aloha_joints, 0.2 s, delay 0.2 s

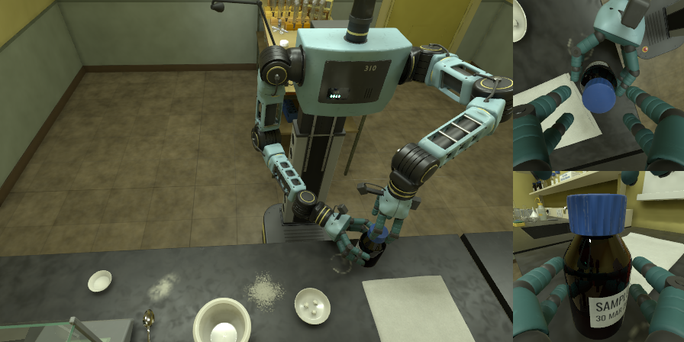R joints -5 5 -18 96 84 -30 8, 512 5 58, 67 74 -8, 74 -67 0, 76, tips 19 -46 131, 19 46 131, -19 47 131, -19 -46 131. L joints 101 10 -104 74 -76 81 -141, 512 5 167, 0 0 -100, -92 39 0, 61, tips 19 39 131, 19 -39 131, -19 -39 131, -19 39 131. Torso joints 792. Camera 943 -362 826, -70 6 -72, 7 100 2
[1.766, 0.178, -1.819, 1.292, -1.328, 1.419, -2.467, 0.55, 0.019, 0.039, 0.131, 0.019, -0.039, 0.131, -0.019, -0.039, 0.131, -0.019, 0.039, 0.131, -0.088, 0.089, -0.312, 1.683, 1.464, -0.522, 0.139, 0.68, 0.019, -0.046, 0.131, 0.019, 0.046, 0.131, -0.019, 0.047, 0.131, -0.019, -0.046, 0.131, 0.792]

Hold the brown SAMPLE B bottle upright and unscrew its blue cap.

[1.717, 0.174, -1.832, 1.288, -1.365, 1.387, -2.640, 0.40, 0.019, 0.032, 0.131, 0.019, -0.030, 0.131, -0.019, -0.030, 0.131, -0.019, 0.030, 0.131, -0.089, 0.088, -0.311, 1.681, 1.467, -0.522, 0.134, 0.66, 0.019, -0.043, 0.131, 0.019, 0.044, 0.131, -0.019, 0.044, 0.131, -0.019, -0.044, 0.131, 0.792]
